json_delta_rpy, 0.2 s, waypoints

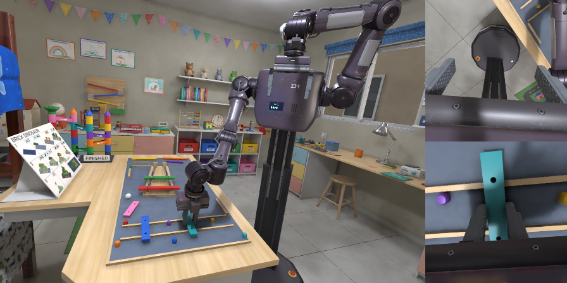R 531 -229 32, -15 -14 -98, -69 73 0, 25. L 374 27 523, 0 0 -100, 0 -100 0, 110. Base. Camera 1144 97 484, -90 -39 -20, -41 91 10

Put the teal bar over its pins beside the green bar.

{"right": {"position": {"x": -0.5, "y": -1.4, "z": 13.6}, "rotation": {"roll": 0.0, "pitch": 0.0, "yaw": 0.3}, "grip": 0.00}, "left": {"rotation": {"roll": 0.0, "pitch": -0.1, "yaw": 0.0}}, "base": {"forward": 0.2, "left": 0.0, "turn_left": 0.0}}
